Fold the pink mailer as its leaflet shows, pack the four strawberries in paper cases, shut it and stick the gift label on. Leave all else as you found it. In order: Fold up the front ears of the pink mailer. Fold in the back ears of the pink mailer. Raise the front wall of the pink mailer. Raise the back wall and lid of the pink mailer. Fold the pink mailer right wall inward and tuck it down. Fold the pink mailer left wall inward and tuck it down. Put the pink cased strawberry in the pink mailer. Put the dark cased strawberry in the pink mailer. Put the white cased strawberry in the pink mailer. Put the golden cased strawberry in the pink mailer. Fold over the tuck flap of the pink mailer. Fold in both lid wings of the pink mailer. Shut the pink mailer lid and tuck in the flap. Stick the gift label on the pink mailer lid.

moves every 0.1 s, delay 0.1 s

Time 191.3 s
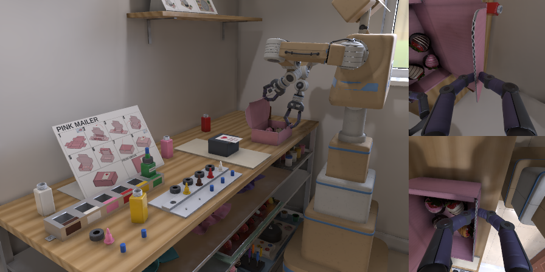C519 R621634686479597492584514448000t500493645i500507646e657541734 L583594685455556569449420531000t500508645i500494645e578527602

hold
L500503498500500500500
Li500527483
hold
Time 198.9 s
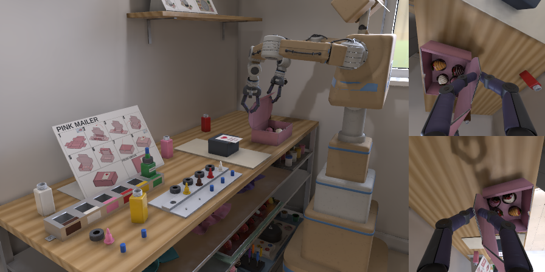C519 R600604721475596491559508420000t500491646i500508646e666522745 L559604658498596526402493518000t500509645i500494646e573521588

Rt500518490
Rt500518490i500474485
Rt500518491
hold
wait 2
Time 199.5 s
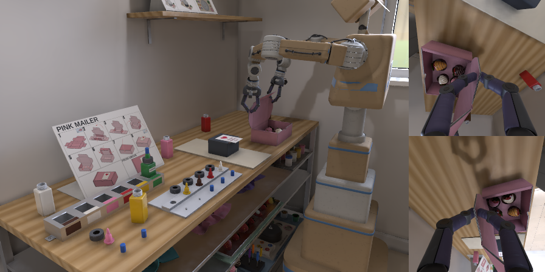C519 R599604721475596491559508420000t500493645i500507646e666522745 L559604657498596526402493518000t500508645i500494646e573521588

hold
L501498498
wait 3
R506499495499508502500e504501504 L507498497502493501500
R511499490499516504500e508501507 L514499495504485501500
R513499487498519506500 L518499494506481501500
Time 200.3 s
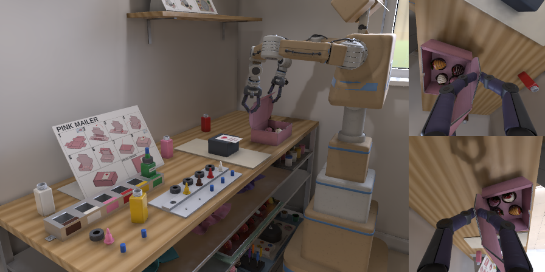C519 R601604720472596493550509414000t500493645i500507646e668522747 L561604657494596528401491508000t500509645i500494646e572522585

R512499485498519506500 L519499494506481500500
R510499483496519504500 L520498499505481498500
R507499480494519502500 L521500503504481495500
R505501478493519501500 L522501505505482494500
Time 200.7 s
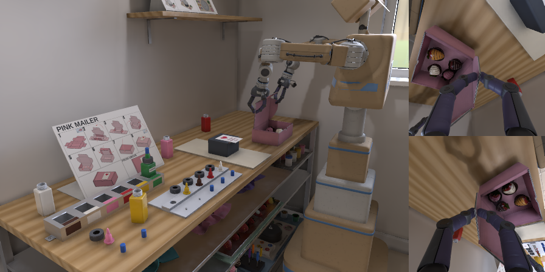C519 R605605714465594497525506403000t500493645i500507646e670525748 L568605655488594532402494480000t500509645i500495645e571525581

R505502477493519502500 L523501505507482494500
R505503477493518504500 L523502505509483493500
R505504477494517505500 L523504505510484493500e498511494
R505506479494515506500 L521506504513487496500
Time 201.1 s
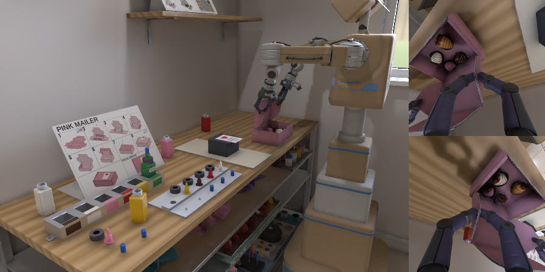C519 R607606706460592499498498400000t500493645i500507646e667528746 L576606657487591539410505457000t500508644i500494646e571529580

R505507481495513507500 L519507503515490500500
R505507484496511507500 L518508501516492503500
R506508486497509508500 L516509500517494505500
R508511488501505511500 L516511498517497509500
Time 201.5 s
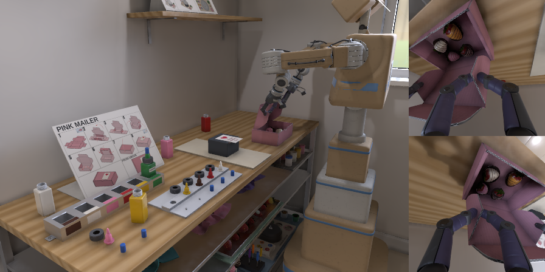C519 R609609701451587502482492402000t500494645i500508646e666532745 L582609658477580556416513447000t500507644i500493647e571538573

R511514489505503513500 L516513496515499512500
R510513491507501512500 L513512495510500512500
R508512493507500511500 L511511496508501511500e518544470
R507510495506499510500e491514488 L510509497507502509500e522545473
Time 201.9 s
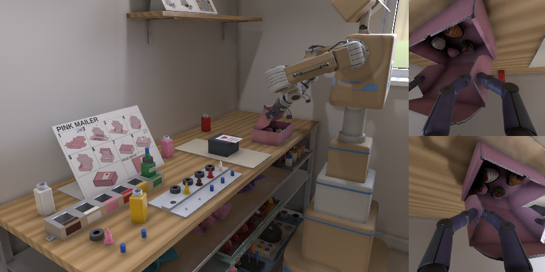C519 R613614698438577510479496402000t500494645i500508647e663540741 L586614656465566567415508447000t500508644i500493647e576555561

R508511496506499509500e489513485 L508509496506501509500e525545481
R508510494506499510500e496527486 L506510495507501510500e526544491
R508511494506499510500e520559495 L505511494507501512500t500485493i500527483
R509511497506499510500e528559498 L504511494507500512500
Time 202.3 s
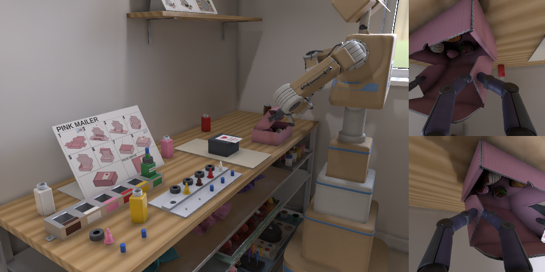C519 R615618696427567515481500402000t500494645i500508647e664553737 L588618653458555572414502448000t500507644i500493647e586571555

R508508500505500506500t500516492i500473483e517532498 L504507497505500509500
R504502498503500503500e503508499
Re499499499
Re497498499 L502499501
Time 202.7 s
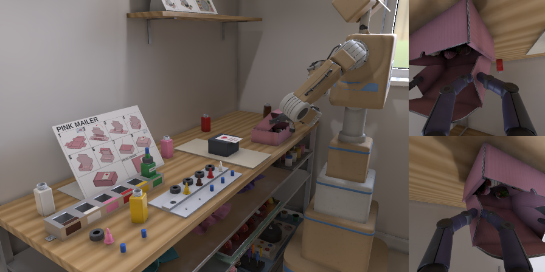C519 R616620697423562518480504402000t500494645i500508647e669562737 L588620652454549574415498448000t500507644i500493647e590576555

Re497499499
hold
Lt500488494i500524485
Lt500495498i500511495
Lt500501500i500499500
Lt500503500i500497500
Lt500504500i500496500
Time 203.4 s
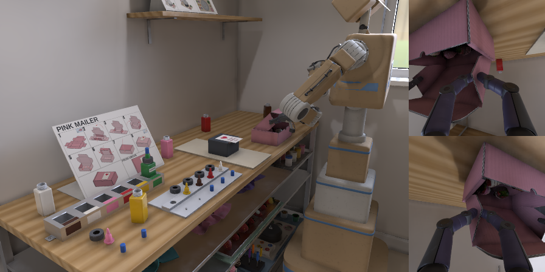C519 R616620697423562518480504402000t500494645i500508647e669562737 L588620652453549574415498448000t500509644i500492647e590577555

Lt500515501i500484499
Lt500527501i500478500
Lt500528500
Rt500515493i500472482 Lt500512500i500490500
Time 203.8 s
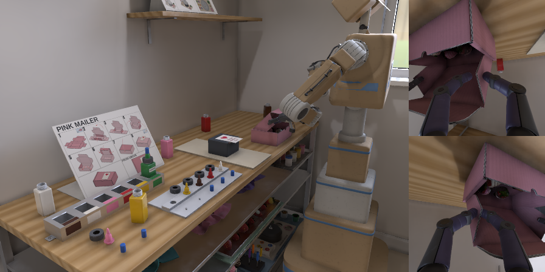C519 R616620697423562518480504402000t500494645i500508646e669562737 L588620653454549574415497448037t500530646i500476647e590577556

Lt500498501
Lt500493501
hold
Lt500498500
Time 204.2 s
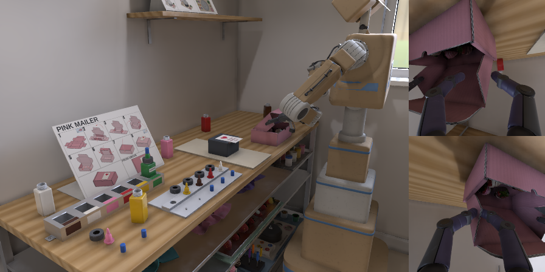C519 R616620697423562518480504402000t500494645i500508646e669562737 L588620653454549574415497448046t500533646i500470647e590577556

L508498498495501497500t500499500
Re497498500 L516496496488503494500
L514495494487505493500
L506496491488506495500e472460497
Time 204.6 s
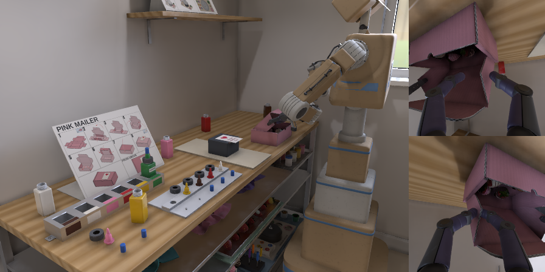C519 R616620697423562518480504402000t500494645i500508646e669562737 L592620652459558570413497451045t500531646i500470647e586572556

L500497488490506496500e472454497
L494498483489506497500e476454497
Re493494498 L486499477488507498500e481455496
L479500473486508498500
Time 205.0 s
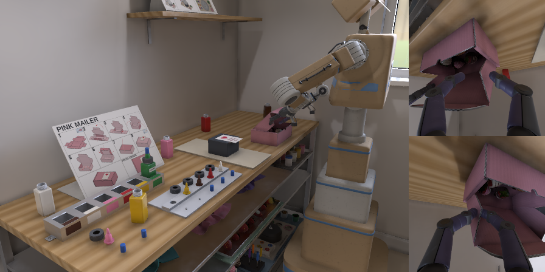C519 R616620697423562518480504402000t500494645i500508646e669563737 L591619647467569564409494459045t500531646i500470647e577555554

L475499471485509498500
L473498471483510498500
L476491479484512497500
L483483491486513497500
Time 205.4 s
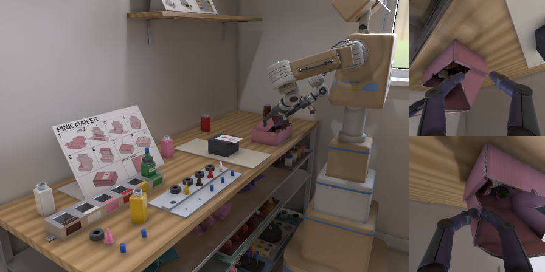C519 R616620697423562518480504402000t500494645i500508646e669562737 L581618636476582553404489473045t500531646i500470647e573540551

L492470506489515497500
L501461520491517498500
L508459529493518498500
L512463533494518498500
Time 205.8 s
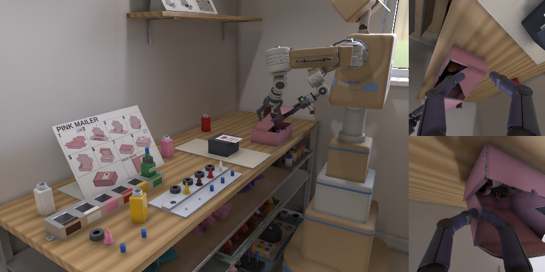C519 R616620697423562518480504402000t500494645i500508646e669562737 L578606639490589545401490497045t500531646i500470647e571527561

Rt500514493i500471481 L516472532495518500500
L520483530496518502500e502482539
L524491529497519503500
L526496530497519504500
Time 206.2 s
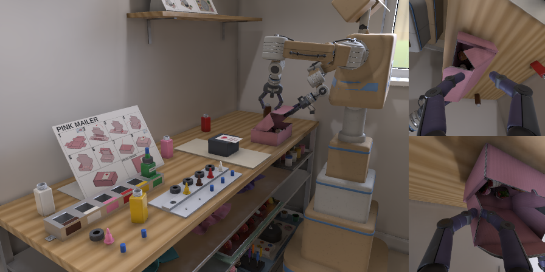C519 R616620697423562518480504402000t500494645i500508646e670563737 L585597653501592540403490523045t500531646i500470647e571519577

L527498531497518504500
L529498531498519504500e513491544
L528498530498519504500e515490541
L526499528498518504500e517492539
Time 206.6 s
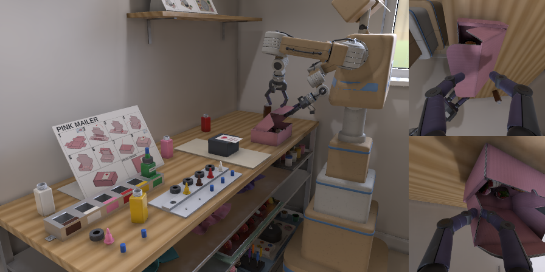C519 R616620697423562518480504402000t500494645i500508646e670563737 L596596665506594535414487549045t500531646i500470647e576515594

L521505523498513502500e514502532
L514513515499508501500e509507521
L506518506500504501500e504513512
L502519501
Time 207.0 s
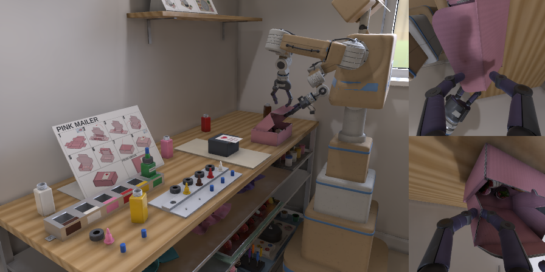C519 R616620697423562518480504402000t500494645i500508646e670563737 L604600674508595531424486563045t500531646i500470647e580517605

L501513499
hold
L500502499
Li500498501
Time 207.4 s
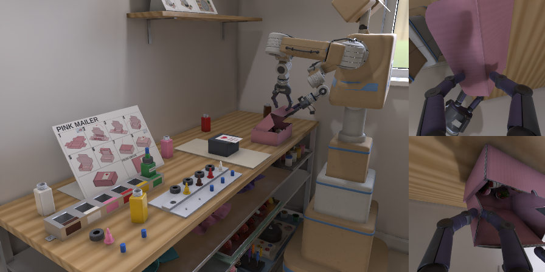C519 R616620697423561518480504402000t500494645i500508646e669563737 L604604674509595531424486564044t500531646i500471646e580519605

Rt500511495i500476485
Rt500504498i500490495
Rt500499500i500501500
Rt500497500i500503500 Li500497502
Rt500495500i500504500
Rt500483500i500515499
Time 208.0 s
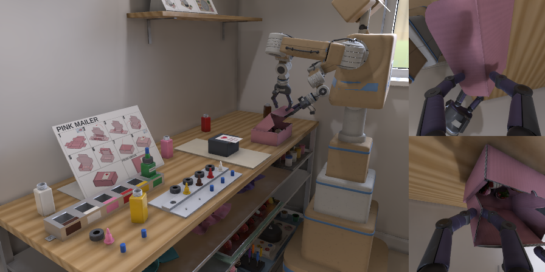C519 R617620697423562518480504402003t500491645i500511647e669563737 L604604674509595531424486564044t500531646i500470646e580519605

Rt500477501i500525499
Rt500482501i500526498 Li500496502
Ri500520498
Rt500498500i500512498
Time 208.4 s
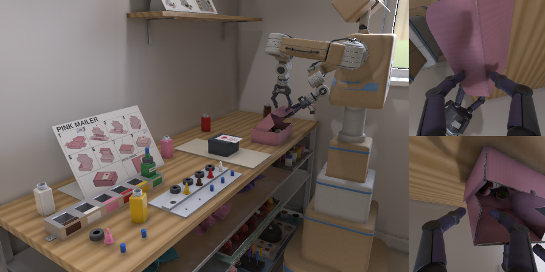C519 R616620697423562518481504402050t500469646i500536645e669563737 L604605674509595531424486564045t500531646i500470647e580519605

Ri500506499
Ri500501500
Ri500497501
Ri500495501 Li500498500
Ri500493502
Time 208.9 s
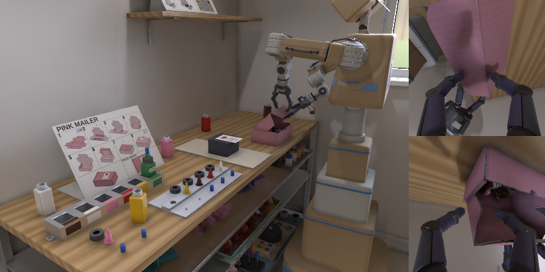C519 R616620697424562518480504402053t500469646i500539645e669563737 L604605674508595531424486564046t500531646i500468648e580520605

Ri500493501 Li500498499
Ri500493501 Li500499499
Ri500494501
Ri500495501
